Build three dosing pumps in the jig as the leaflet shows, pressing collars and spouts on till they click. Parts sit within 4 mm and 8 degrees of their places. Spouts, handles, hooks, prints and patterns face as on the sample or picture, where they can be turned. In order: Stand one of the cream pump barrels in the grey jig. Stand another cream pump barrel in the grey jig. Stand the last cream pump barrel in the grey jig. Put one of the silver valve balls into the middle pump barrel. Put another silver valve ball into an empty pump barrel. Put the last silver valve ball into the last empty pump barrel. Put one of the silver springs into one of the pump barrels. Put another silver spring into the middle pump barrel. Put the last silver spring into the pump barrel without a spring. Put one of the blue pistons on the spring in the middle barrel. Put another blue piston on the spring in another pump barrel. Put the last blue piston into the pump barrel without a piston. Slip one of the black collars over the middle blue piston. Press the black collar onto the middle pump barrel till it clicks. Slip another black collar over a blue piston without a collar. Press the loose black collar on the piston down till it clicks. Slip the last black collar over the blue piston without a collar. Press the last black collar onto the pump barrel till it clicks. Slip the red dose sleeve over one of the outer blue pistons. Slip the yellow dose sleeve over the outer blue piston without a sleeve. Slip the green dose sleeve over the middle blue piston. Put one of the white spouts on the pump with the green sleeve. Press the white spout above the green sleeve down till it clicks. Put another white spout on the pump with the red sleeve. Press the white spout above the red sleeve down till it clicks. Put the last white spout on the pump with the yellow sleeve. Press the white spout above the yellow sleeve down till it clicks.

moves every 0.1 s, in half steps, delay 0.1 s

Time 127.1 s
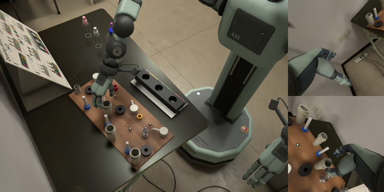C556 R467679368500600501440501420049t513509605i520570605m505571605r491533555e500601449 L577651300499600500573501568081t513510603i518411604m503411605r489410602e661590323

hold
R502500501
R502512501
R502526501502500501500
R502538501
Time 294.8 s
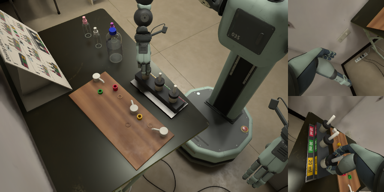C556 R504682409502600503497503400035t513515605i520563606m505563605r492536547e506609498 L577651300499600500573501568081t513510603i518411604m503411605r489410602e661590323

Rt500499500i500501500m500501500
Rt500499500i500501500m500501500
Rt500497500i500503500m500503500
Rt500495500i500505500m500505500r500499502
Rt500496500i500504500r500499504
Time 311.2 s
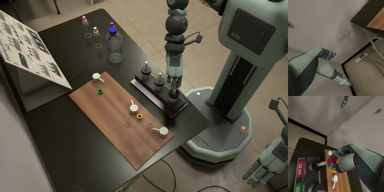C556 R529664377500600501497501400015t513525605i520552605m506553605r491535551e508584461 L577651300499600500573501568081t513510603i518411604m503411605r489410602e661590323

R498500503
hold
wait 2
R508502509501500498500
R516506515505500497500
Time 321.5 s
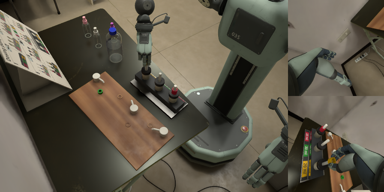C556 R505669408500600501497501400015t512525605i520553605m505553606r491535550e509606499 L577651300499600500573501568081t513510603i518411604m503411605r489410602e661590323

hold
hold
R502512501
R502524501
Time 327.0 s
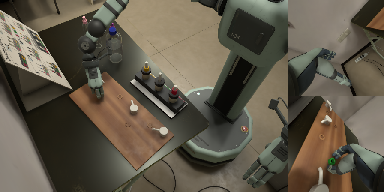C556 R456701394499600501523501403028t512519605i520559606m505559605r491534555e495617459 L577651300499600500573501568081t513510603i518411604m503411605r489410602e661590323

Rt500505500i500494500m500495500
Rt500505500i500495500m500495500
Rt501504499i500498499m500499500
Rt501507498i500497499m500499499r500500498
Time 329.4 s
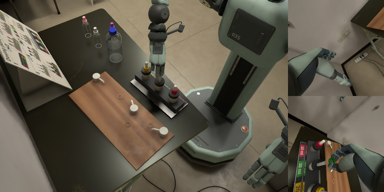C556 R516666392499600501497501400015t512525605i520553606m505554605r491535550e506593481 L577651300499600500573501568081t513510603i518411604m503411605r489410602e661590323

hold
hold
hold
R504504508500500497500
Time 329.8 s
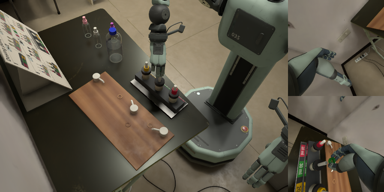C556 R516666392499600501497501400015t512525605i520553606m505554605r491535550e506593481 L577651300499600500573501568081t513510603i518411604m503411605r489410602e661590323

R509508515499500494500
R509512515
R504512508t502505499i499496499
R503512502
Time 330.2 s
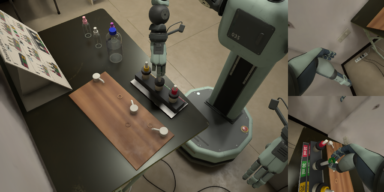C556 R518668394502600501497501400015t512525605i520553606m505554605r491535550e505595483 L577651300499600500573501568081t513510603i518411604m503411605r489410602e661590323

R502510501
R502506501
hold
hold
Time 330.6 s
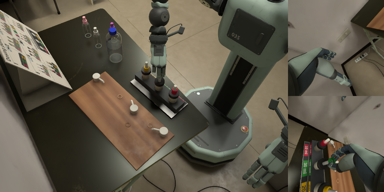C556 R518670394502600501497501400015t514525605i520553606m505553605r491535550e505595482 L577651300499600500573501568081t513510603i518411604m503411605r489410602e661590323

R500512503t500505498
R500524503
R500534503
R500534500
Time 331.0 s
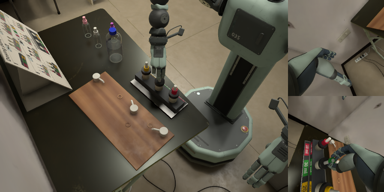C556 R518673394502600501497501400015t513525604i520553606m505553605r491535550e504597481 L577651300499600500573501568081t513510603i518411604m503411605r489410602e661590323

R502528501
R502520501
R502510501
hold
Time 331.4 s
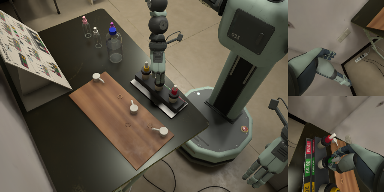C556 R517679394502600501497501400015t513525604i520553606m505553605r491535550e502599480 L577651300499600500573501568081t513510603i518411604m503411605r489410602e661590323

hold
Rt499504499i500497499m500499499
Rt500501500i500499500m500499500
Rt500499500i500501500m500501500
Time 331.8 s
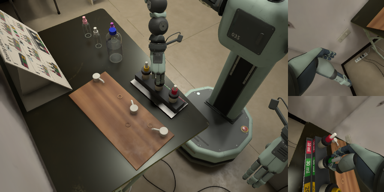C556 R518679394502600501497501400016t513525604i520553606m505553605r491535550e502599479 L577651300499600500573501568081t513510603i518411604m503411605r489410602e661590323

hold
Rt500499500i500501500m500501500
Ri500501500m500502500
Rt500497500i500503500m500503500
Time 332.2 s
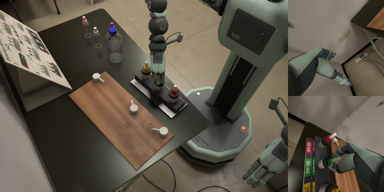C556 R518679394502600501497501400019t513523604i520555606m505555605r491535550e502599480 L577651300499600500573501568081t513510603i518411604m503411605r489410602e661590323

Rt500493500i500508500m500507500r500500502
Rt500490500i500510500m500509500r500499503
Rt500490500i500510499m500510500r500499504
Rt500494500
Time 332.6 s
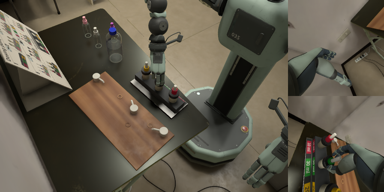C556 R517679394502600501497501400037t513514604i520564606m505564605r491534553e502599480 L577651300499600500573501568081t513510603i518411604m503411605r489410602e661590323

hold
Rt500499500i500501500r500500501
hold
R500496503
R500484503
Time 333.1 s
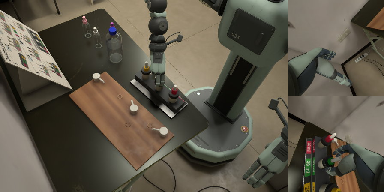C556 R517679394502600501497501400043t513511604i520567605m506568605r491534555e503599480 L577651300499600500573501568081t513510603i518411604m503411605r489410602e661590323

R502466501
R502450501500504500500
R500442500500508500500
R491454493500512500500
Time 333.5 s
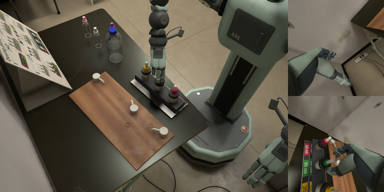C556 R517670394502600501494501400043t513511604i520567605m506568605r491534555e505595482 L577651300499600500573501568081t513510603i518411604m503411605r489410602e661590323

R476472479500518500500
R457498461500522500500
R444520448502524501500
R434532441502526501500e484506426
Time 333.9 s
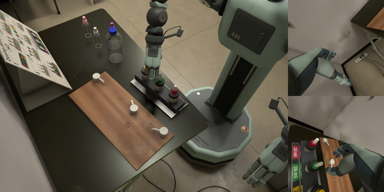C556 R509668386502600501480502402043t513511604i520567605m506568605r491534555e505591474 L577651300499600500573501568081t513510603i518411604m503411605r489410602e661590323

R433538440499528502500
R441544446499528502500
R452552457499528502500
R466562468499526502500
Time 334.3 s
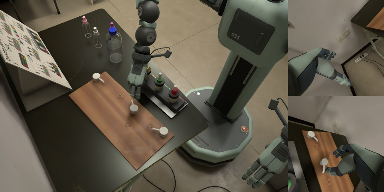C556 R496678375501600501460502408043t513511604i520567605m506568605r491534555e502594459 L577651300499600500573501568081t513510603i518411604m503411605r489410602e661590323

R476570479500522503500
R486560489500516503500
R494540498499512502500
R500520503
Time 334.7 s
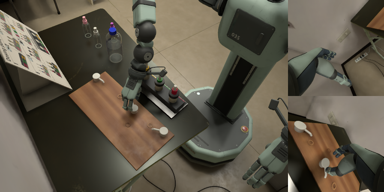C556 R492691371500600501448501414043t513511604i520567605m506568605r491534555e501600450 L577651300499600500573501568081t513510603i518411604m503411605r489410602e661590323

hold
hold
hold
R503508500
R504518498
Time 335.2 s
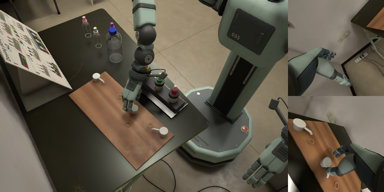C556 R492692372500600501448501415043t513511604i520567605m506568605r491534555e500601449 L577651300499600500573501568081t513510603i518411604m503411605r489410602e661590323

R503526500502500501500
R502528501
R502524501
R502520504
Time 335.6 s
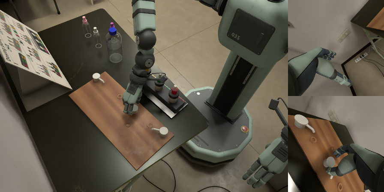C556 R493697371500600502448501415043t513511604i520567605m506568605r491534555e500604446 L577651300499600500573501568081t513510603i518411604m503411605r489410602e661590323

hold
R500502503
hold
hold
Rt500504500i500497500m500497500
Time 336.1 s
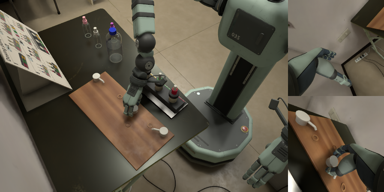C556 R493699371500600502448501415043t513512604i520567605m506568605r491534555e499605446 L577651300499600500573501568081t513510603i518411604m503411605r489410602e661590323

Rt500507500i500493500m500493500
Rt500510500i500490500m500490500
Rt500511500i500489500m500489500
Rt500503500i499499500m500499500
Rt501507498i499498499m500498498r500500498
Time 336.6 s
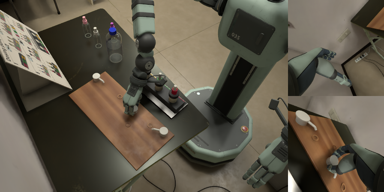C556 R493699371500600502448501415024t513520605i520557605m506558606r491534555e499605446 L577651300499600500573501568081t513510603i518411604m503411605r489410602e661590323

R502490501500504500500t501508498i499498499m500498498e499502502
R502474501500508500500i500495499m500495499r500500497
R500456503500516500500
R500442503500526500500r500500498
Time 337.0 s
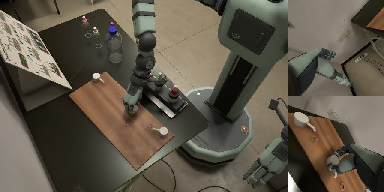C556 R493696371500600502444502417023t513522604i520558605m506558605r491534553e500602447 L577651300499600500573501568081t513510603i518411604m503411605r489410602e661590323

R505436507500532500500t500506499r500500498
R511438511500530500500r500500498
R516446518500530500500
R520458523500532500500r500501498
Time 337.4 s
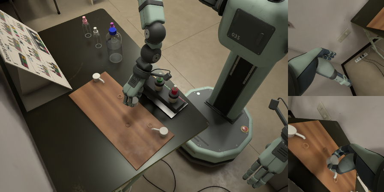C556 R494683373500600502428501431023t513522604i520557605m506558605r491534550e505593445 L577651300499600500573501568081t513510603i518411604m503411605r489410602e661590323

R525464530500534500500
R532464537500536500500
R535462543499536502500r500501498
R537462544499536502500
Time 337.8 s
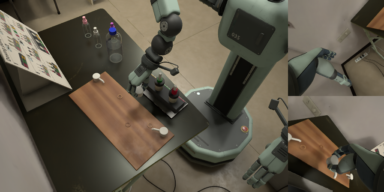C556 R500675379500600501413501451023t513522604i520557605m506557605r491535548e511585442 L577651300499600500573501568081t513510603i518411604m503411605r489410602e661590323

R537462544500536500500e546452483
R536464541500534500500e561442484
R535464543500534500500e566442491
R535464543500536500500e566448496
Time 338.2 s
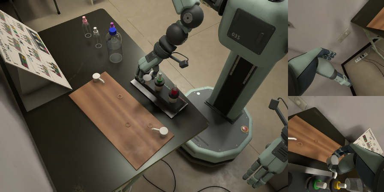C556 R508668388500600501403500475023t513522604i520557605m506557605r491536547e523574440 L577651300499600500573501568081t513510603i518411604m503411605r489410602e661590323

R532468537500534500500e561458497
R523478529501528498500
R517492521501524498500
R510508516500520500500
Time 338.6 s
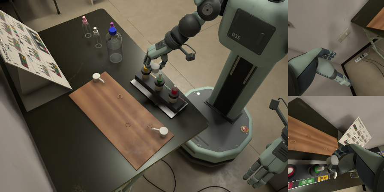C556 R514662395500600501400500498023t513522604i520557605m506557605r491536547e532567439 L577651300499600500573501568081t513510603i518411604m503411605r489410602e661590323

R507514511500514500500
hold
R500502503
hold
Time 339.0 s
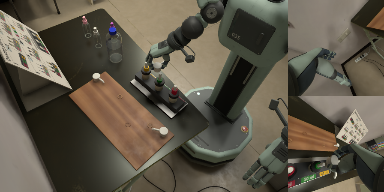C556 R515664396500600501400500506023t513522604i520557605m506557605r491536547e533568436 L577651300499600500573501568081t513510603i518411604m503411605r489410602e661590323

hold
hold
R500500503
R499500504
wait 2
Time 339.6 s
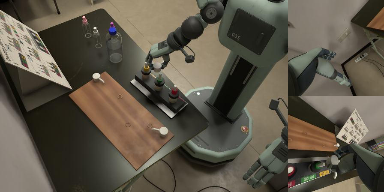C556 R515664396500600502400500506023t513522604i520557605m506557605r491536547e532568436 L577651300499600500573501568081t513510603i518411604m503411605r489410602e661590323

R500500503
hold
R502500501
R508502496502504501500
R517506491503506502500
R520508490503506502500
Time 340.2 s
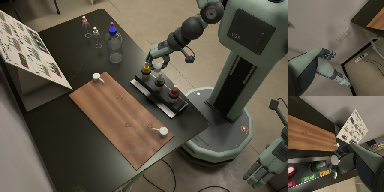C556 R516665395500600503400500508023t513522604i520557605m506557605r491536547e534569433 L577651300499600500573501568081t513510603i518411604m503411605r489410602e661590323

R516510492503504502500e523502470
R508512499e523500477
R502512501500502500500e515500484
R500512503e504504488
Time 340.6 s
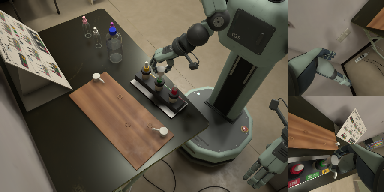C556 R519667394499600505401498510023t513522604i520557605m506557605r491536547e538569428 L577651300499600500573501568081t513510603i518411604m503411605r489410602e661590323

R500512503e499508489
R500508503e498506493
hold
R500500503
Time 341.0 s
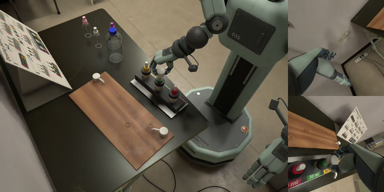C556 R519669394499600504401498511023t513522604i520557605m506557605r491536547e538569427 L577651300499600500573501568081t513510603i518411604m503411605r489410602e661590323

hold
Rt500505499i500498500m500497499
Rt500502500i500499500m500499500
Rt500499500i500501500m500501500
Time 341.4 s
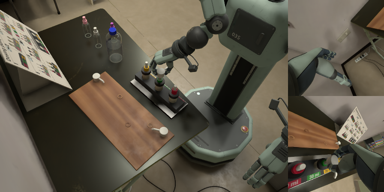C556 R519669394499600504401498511023t513522604i520558605m506558605r491536547e538569427 L577651300499600500573501568081t513510603i518411604m503411605r489410602e661590323

hold
Rt500499500i500501500m500501500
Rt500499500i500501500m500501500
Rt500497500i500503500m500503500
Rt500494500i500506500m500506500r500499502
Rt500494500r500499504
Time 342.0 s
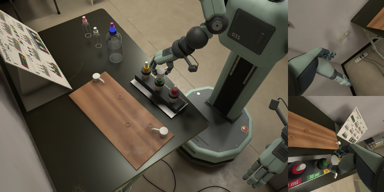C556 R519669394499600504401498511029t513519604i520560605m506561605r491536547e538569427 L577651300499600500573501568081t513510603i518411604m503411605r489410602e661590323

Rr500499504
Rr500499505
Rr500499505
R500498503
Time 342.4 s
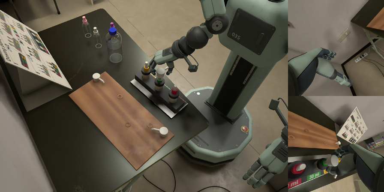C556 R519669394499600504401498511039t512514604i520565605m506565605r491534552e538569427 L577651300499600500573501568081t513510603i518411604m503411605r489410602e661590323

R498490503498500499500
R498480503497500498500
R496476505497500498500
R498476506497500498500
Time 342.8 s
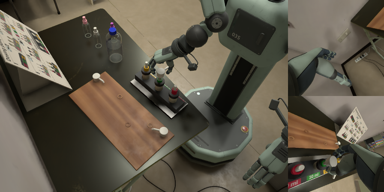C556 R518667394500600503401500511039t512514604i520565605m506565605r491533555e538568430 L577651300499600500573501568081t513510603i518411604m503411605r489410602e661590323

hold
R500494503
hold
hold
Rt500502500i499498500m500498500
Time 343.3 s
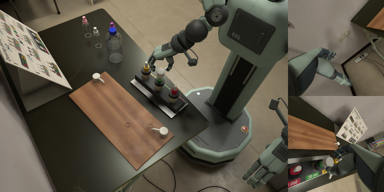C556 R518664394501600502401501511039t512514604i520565605m506565605r491533555e538567432 L577651300499600500573501568081t513510603i518411604m503411605r489410602e661590323

Rt500506500i499495500m500495500
Rt500509500i500492500m500491500
Rt500511500i500490500m500489500
Rt500503500i500498500m499498500
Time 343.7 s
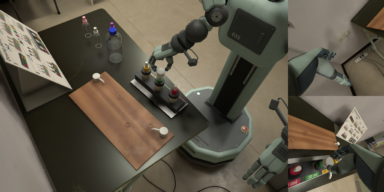C556 R518664394501600502401500511023t513522605i520557605m506557605r491533555e538567432 L577651300499600500573501568081t513510603i518411604m503411605r489410602e661590323

Rt501514496i499493498m499493497r500501499
Rt500501500i500498500m500497500r501500500
Rt500502500i500497500m500496500
Ri500498501m500499501r500500501
